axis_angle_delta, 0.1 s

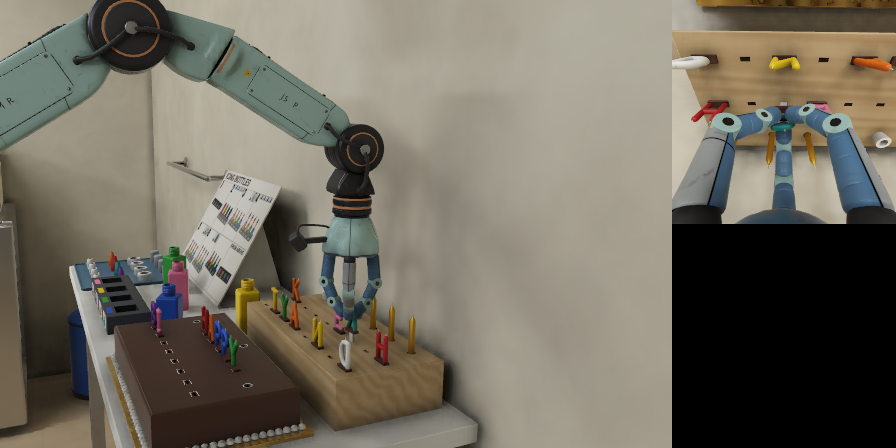R 609 -60 128, -1 0 -100, 49 87 0, 7, tips 0 -12 145, 10 5 145, -10 6 146. Base. Camera 175 -924 433, 42 89 -17, 91 -42 2

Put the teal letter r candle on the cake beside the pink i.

position: 0.0 0.0 2.6; rotation: 0.00 -0.02 -1.00 0.7; gripper: 0.0; thumb: 0.0 0.2 -0.1; index: -0.4 -0.1 -0.2; middle: 0.6 -0.3 -0.3
base: 0.0 0.0 0.0
